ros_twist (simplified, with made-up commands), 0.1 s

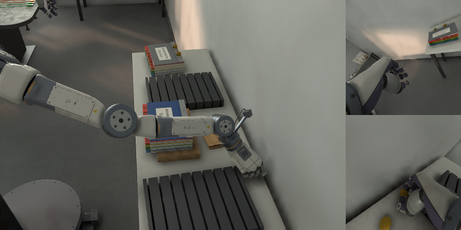R 571 -766 -2, 33 -7 -94, -19 -98 0, 9, tips 17 29 107, 18 63 108, 6 44 68, -10 40 60, -21 40 54. L 499 290 283, 17 0 -98, -98 0 -17, 10, tips 15 -35 124, 21 -59 126, 4 -60 125, -12 -60 121, -28 -62 109. Base. Camera -105 -1003 818, 56 51 -65, 68 -74 0

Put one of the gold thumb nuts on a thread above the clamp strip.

right_twist: {linear: {x: 0.000, y: 0.001, z: 0.007}, angular: {x: 0.00, y: 0.00, z: 0.00}}
right_gripper: {position: 0.000}
right_thumb: {thumb_x: 0.000, thumb_y: 0.000, thumb_z: 0.000}
right_index: {index_x: 0.000, index_y: 0.000, index_z: 0.000}
right_middle: {middle_x: 0.000, middle_y: 0.000, middle_z: -0.014}
right_ring: {ring_x: 0.001, ring_y: 0.005, ring_z: -0.015}
right_little: {little_x: -0.001, little_y: 0.006, little_z: -0.010}
left_twist: {linear: {x: 0.000, y: 0.000, z: 0.000}, angular: {x: 0.00, y: 0.00, z: 0.00}}
left_gripper: {position: 0.010}
left_thumb: {thumb_x: 0.000, thumb_y: 0.000, thumb_z: 0.000}
left_index: {index_x: 0.000, index_y: 0.000, index_z: 0.000}
left_middle: {middle_x: 0.000, middle_y: 0.000, middle_z: 0.000}
left_ring: {ring_x: 0.000, ring_y: 0.000, ring_z: 0.000}
left_little: {little_x: 0.000, little_y: 0.000, little_z: 0.000}
cmd_vel: {linear: {x: 0.000, y: 0.000}, angular: {z: 0.00}}
